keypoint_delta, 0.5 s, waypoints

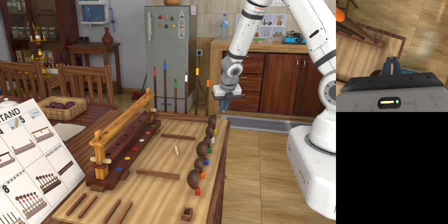R 238 444 1167, -2 93 38, 99 -2 11, 7. Base. Camera 542, 0 36 93, 100 1 0

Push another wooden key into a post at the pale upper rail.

R491471492480504478462504489 B500500500
